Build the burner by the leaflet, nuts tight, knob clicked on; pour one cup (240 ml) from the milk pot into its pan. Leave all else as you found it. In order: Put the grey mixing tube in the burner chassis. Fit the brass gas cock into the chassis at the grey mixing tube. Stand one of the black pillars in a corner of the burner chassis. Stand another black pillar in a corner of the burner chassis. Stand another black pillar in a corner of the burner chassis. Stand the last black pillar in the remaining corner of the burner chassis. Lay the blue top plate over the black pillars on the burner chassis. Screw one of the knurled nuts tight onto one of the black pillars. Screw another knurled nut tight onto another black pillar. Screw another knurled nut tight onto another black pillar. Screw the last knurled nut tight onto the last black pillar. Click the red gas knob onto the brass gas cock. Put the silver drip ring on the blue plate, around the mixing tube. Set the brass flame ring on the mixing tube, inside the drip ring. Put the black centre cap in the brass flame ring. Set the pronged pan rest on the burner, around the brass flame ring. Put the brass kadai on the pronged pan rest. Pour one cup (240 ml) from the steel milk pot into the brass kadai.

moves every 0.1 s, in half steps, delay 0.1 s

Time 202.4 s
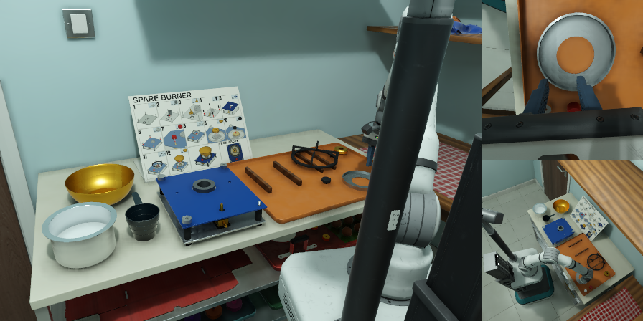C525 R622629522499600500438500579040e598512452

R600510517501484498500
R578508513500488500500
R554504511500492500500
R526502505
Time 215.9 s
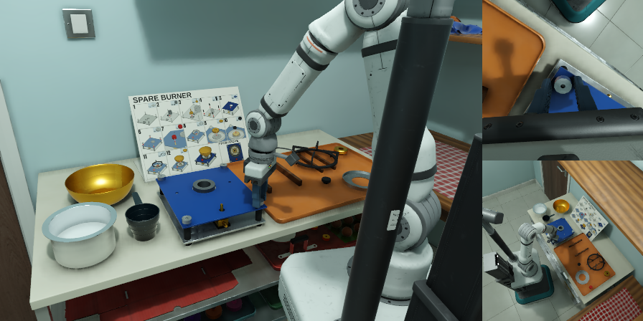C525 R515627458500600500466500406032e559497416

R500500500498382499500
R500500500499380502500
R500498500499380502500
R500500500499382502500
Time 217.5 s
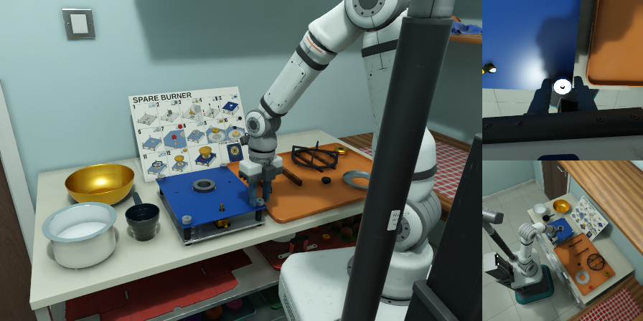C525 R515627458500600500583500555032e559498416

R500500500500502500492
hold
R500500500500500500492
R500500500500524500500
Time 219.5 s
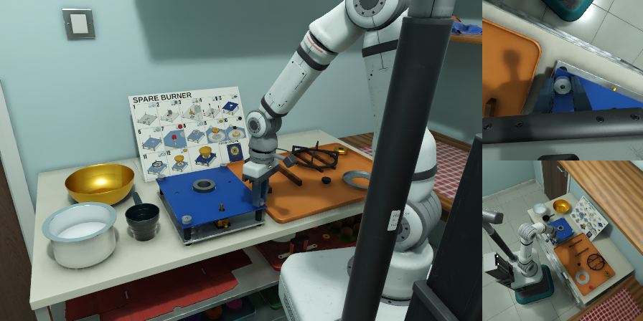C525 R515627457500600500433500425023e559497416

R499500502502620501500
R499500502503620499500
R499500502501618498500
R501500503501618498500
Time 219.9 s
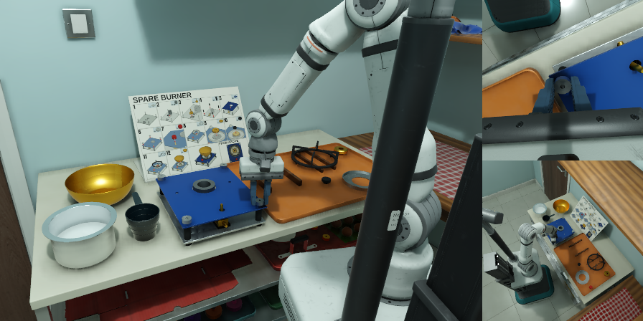C525 R515627457500600500400500499023e559497416

R501500503501620498500
R501500503503620499500
R501500503503618499500
R501500503501618498500
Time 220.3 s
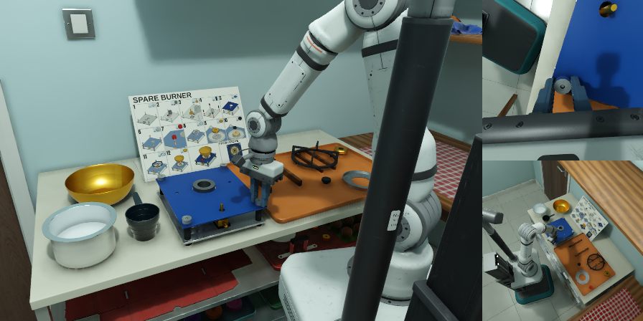C525 R515627457500600500432500573023e559497416

R502500501501620498500
R502500501501620498500
R502500501501618498500
R502500501501594498500
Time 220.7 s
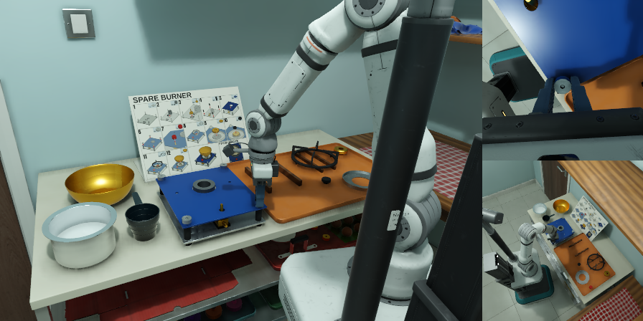C525 R515627457500600500507500600023e559497416

R502500501501550498500
hold
hold
hold
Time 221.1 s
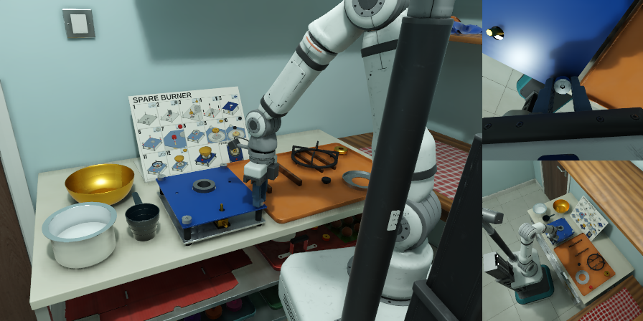C525 R515627458500600500548500588023e559498417

R502500501500500500510
R502500501500500500509
hold
R500500500
R498500499500474500500
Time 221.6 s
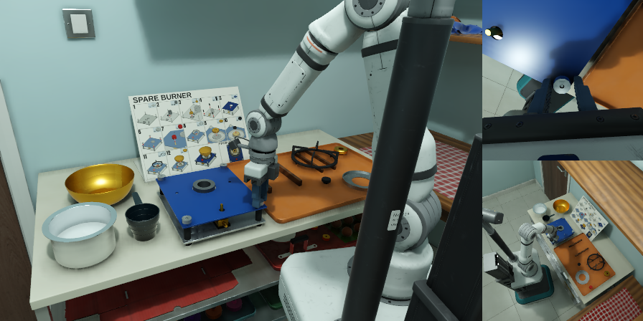C525 R515627458500600499548500587032e559498417

R500500500500430500500
R500500500500396500500
R500500500499384502500
R500498500499382502500
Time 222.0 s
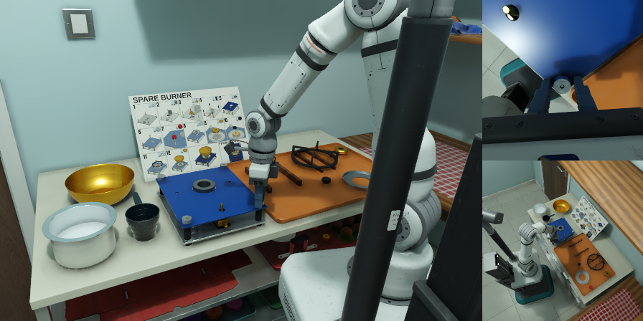C525 R515627458500600500510500600032e559498417

R500498500500382500500
R500500500500382500500
R500500500498380499500
R502500501497380501500
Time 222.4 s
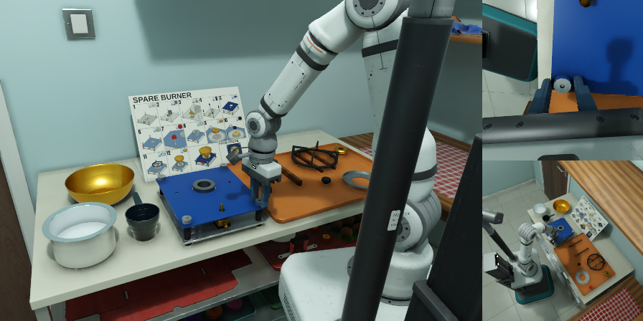C525 R515627458500600500434500575032e559498416

R500500500499382502500
R500500500499382502500
R500500500500382500500
R500500500500380500500
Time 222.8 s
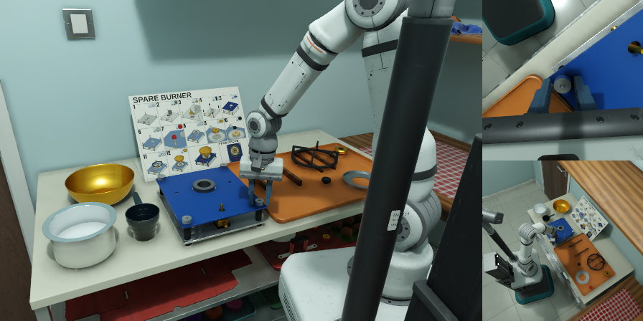C525 R515627458500600500400500502032e559497416

R500500500500380500500
R500500500498382499500
R500500500498382499500
R500500500500382500500
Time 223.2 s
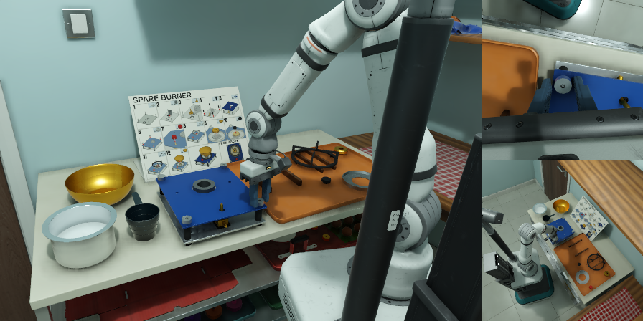C525 R515627458500600500431500427032e559498417

R500498500499380502500
R500498500499382502500
R500500500500382500500
R500500500500382500500
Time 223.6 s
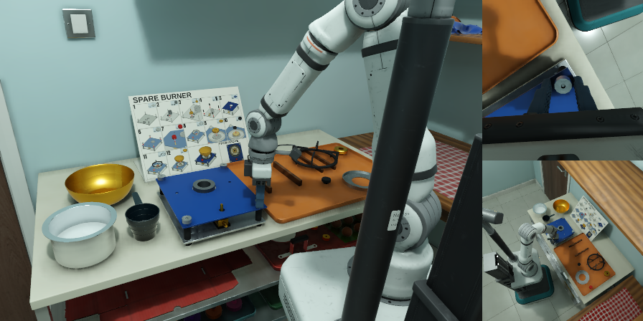C525 R515627458500600500507500400032e559498417

R501500498498380499500
R500500500498380499500
R500500500499382502500
R500500500499382502500
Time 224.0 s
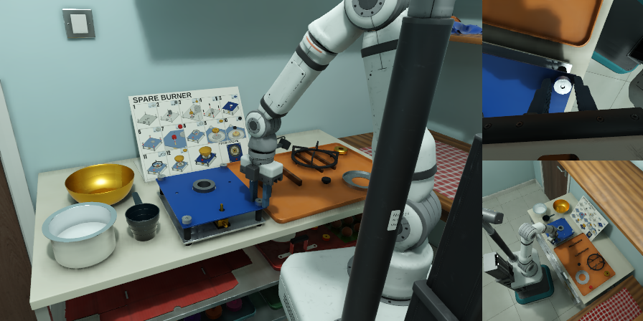C525 R515627458501600500578499438032e559498417

R500498500499382502500
R500500500500380500500
R500500500500380500500
R500500500500406500500
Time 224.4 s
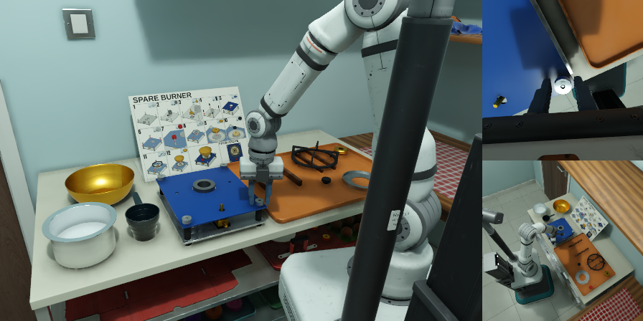C525 R515627458500600500599500515032e559498416

R500500500500450500500
hold
hold
R500498500500502500492
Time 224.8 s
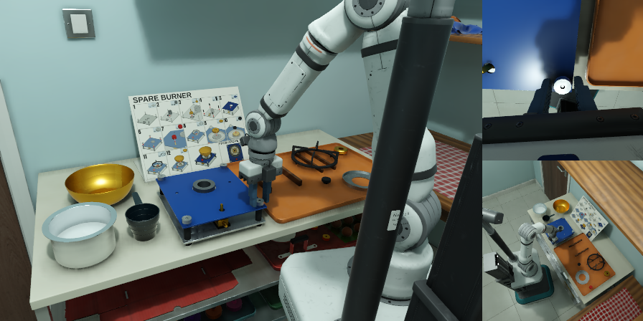C525 R515627458500600500583500555032e559498416

hold
hold
R500500500500500500492
hold
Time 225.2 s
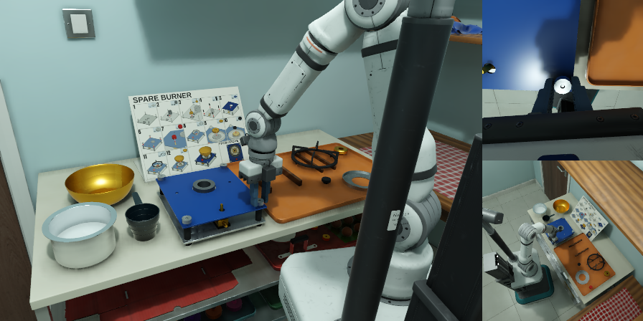C525 R515627458500600500584500555025e559498416

R500500500500500500492
R500500500500524500500
R500500500500568500500
R500500500500604500500
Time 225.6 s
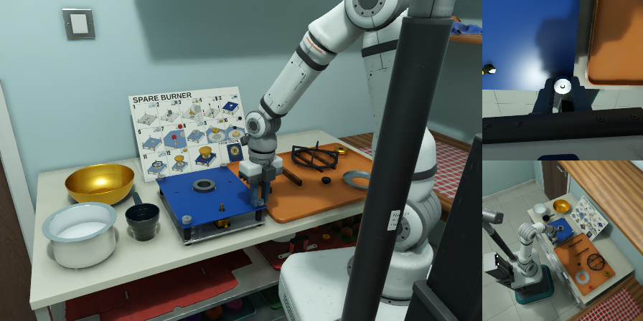C525 R515627458500600500586500550023e559498416

R500500500500618500500
R500500500500618500500
R500500500501618498500
R500500500501618498500
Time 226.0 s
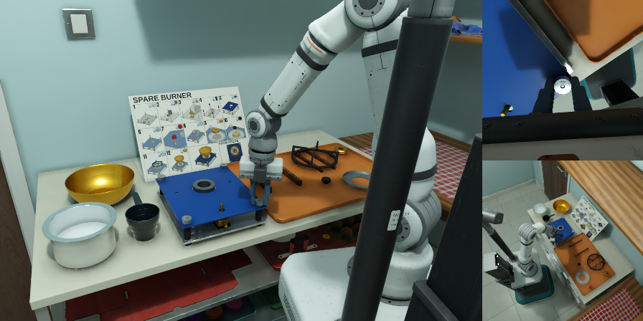C525 R515627458500600500597500477023e559498417

R500500500501620498500
R500500500501620498500
R500500500501618498500
R500500500501618498500
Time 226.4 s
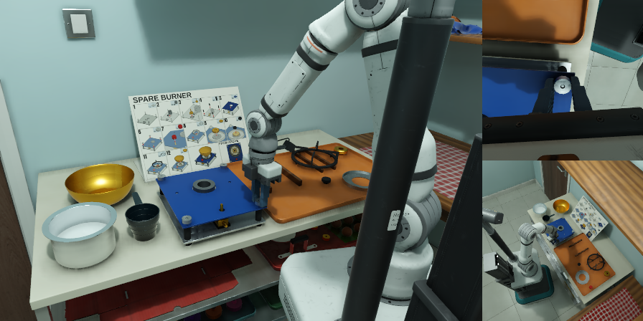C525 R515627458500600500549500413023e559498416

R499500502501618498500
R499500502501620498500
R499500502503620499500
R499500502503620499500
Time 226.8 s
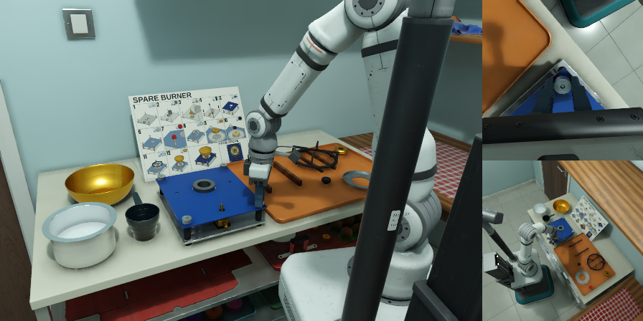C525 R515627457500600500469500405023e559498417

R499500502502618501500
R499500502502618501500
R499500502503618499500
R499500502503620499500
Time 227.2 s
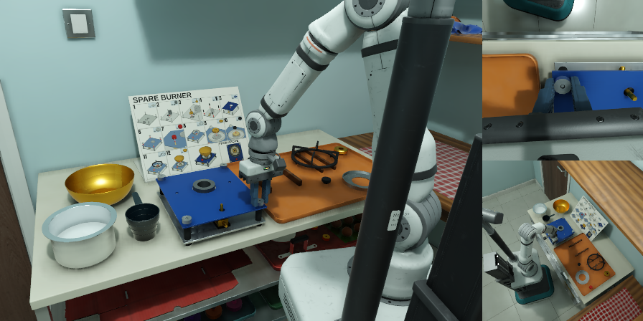C525 R515627457500600500409500459023e559498417

R499500502501620498500
R501500503501618498500
R501500503501618498500
R501500503503618499500
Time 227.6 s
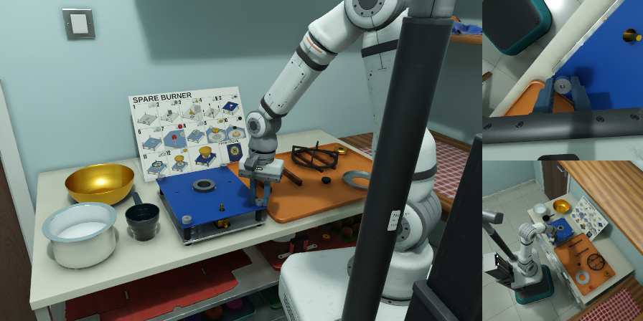C525 R515627457500600499408500539023e559498417

R502500501503620499500
R502500501501620498500
R502500501501618498500
R502500501501618498500
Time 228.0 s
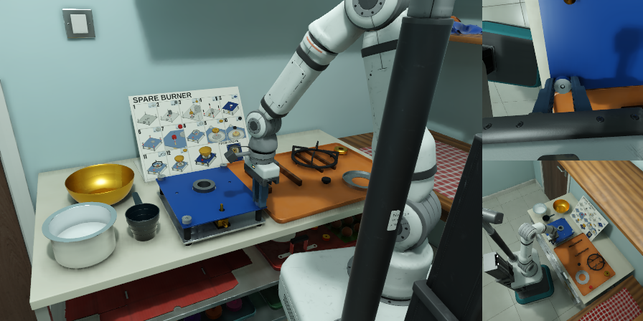C525 R515627457500600500467500594023e559498417

R502500501501618498500
R500500500501594498500
R500500500501550498500
R500500500500516500500
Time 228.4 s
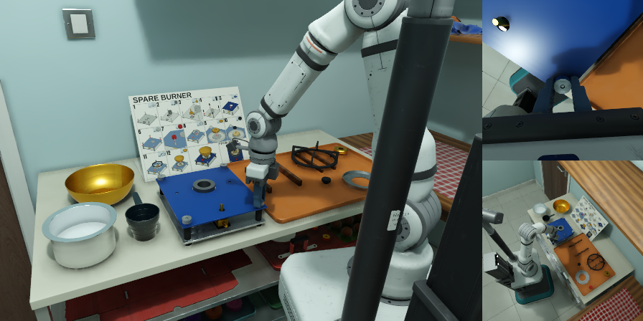C525 R515627457500600500542500591023e559498417

hold
hold
R500500500500500500510
R500500500500500500509
hold
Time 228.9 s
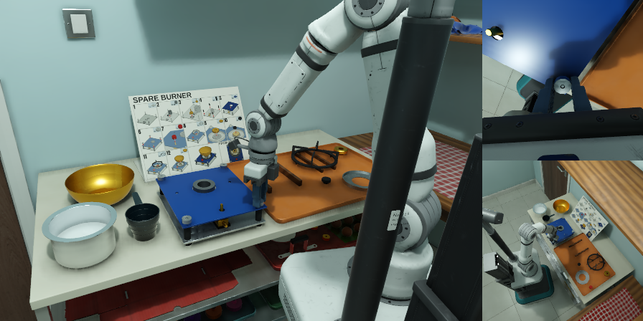C525 R515627457500600500548500588023e559498417

hold
R500498500500492500500
R500498500500454500500
R500500500500412500500
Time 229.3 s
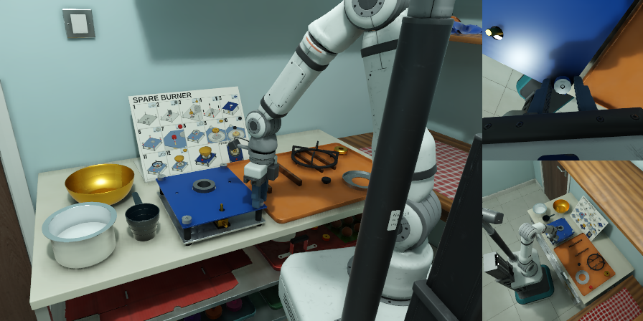C525 R515627457500600500547500588032e559498417

R500500500500388500500
R502500501500382500500
R502500501499382502500
R500500500497382501500
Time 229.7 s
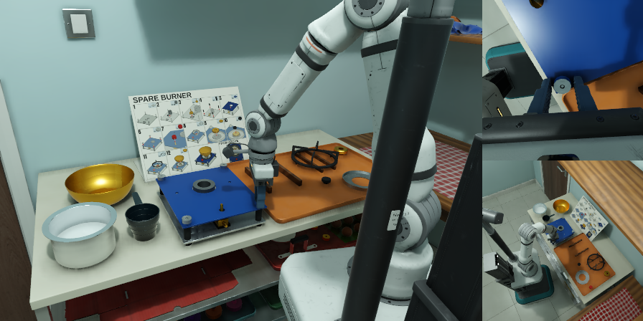C525 R515627458500600500480500598032e559498416

R500500500498382499500
R500500500500380500500
R500500500499380502500
R500498500497382501500
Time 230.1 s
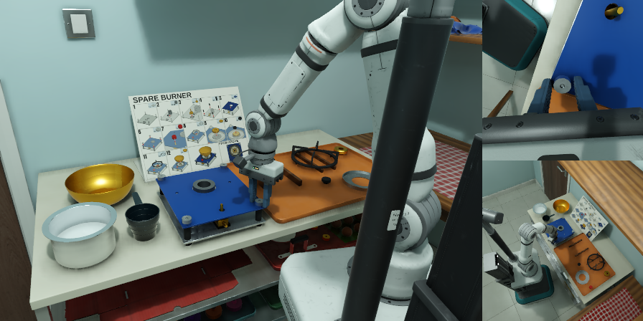C525 R515627458500600500414500551032e559498417

R500498500498382499500
R500500500500382500500
R500500500500382500500
R500500500499382502500
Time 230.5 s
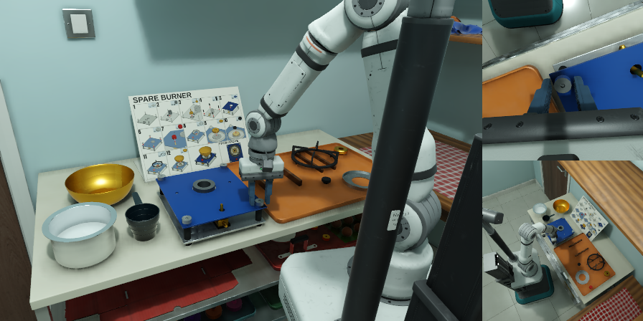C525 R515627458500600500404500472032e559498417

R500500500499382502500
R500500500500390500500
R500500500500428500500
R500500500500470500500
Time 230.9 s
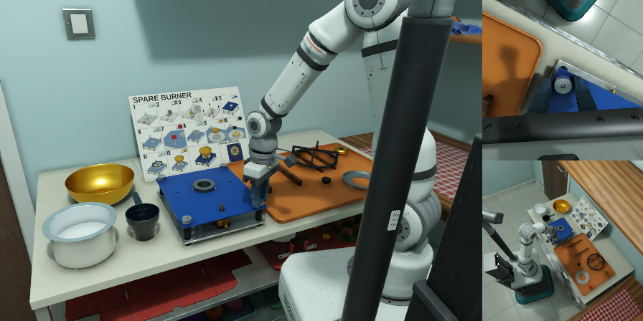C525 R515627458500600500454500411032e559498417

R500500500500494500500
R500498500500500500492
hold
hold
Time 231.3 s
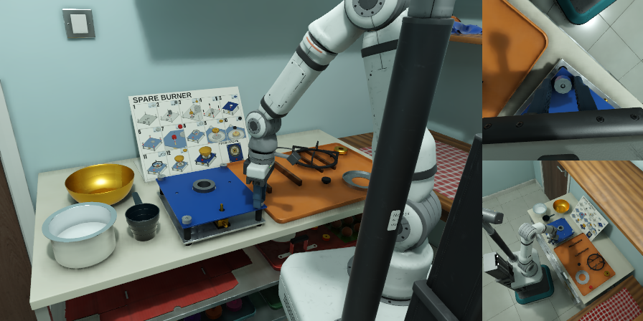C525 R515627458500600500466500406032e559498417

hold
R500500500500500500492
hold
R502500501500508500492
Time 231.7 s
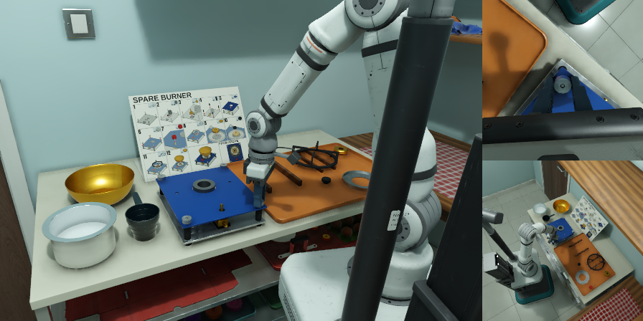C525 R515627457500600500466500406024e559498416

R502500501501546498500
R502500501501588498500
R502500501501612498500
R502500501501618498500
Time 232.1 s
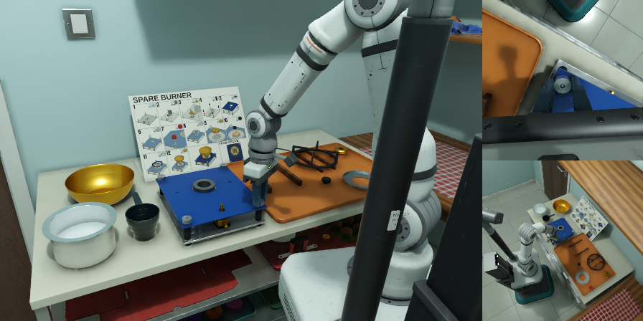C525 R515627457500600500440500420023e559498417

R500500500501618498500
R500500500501618498500
R500500500501618498500
R500500500501618498500
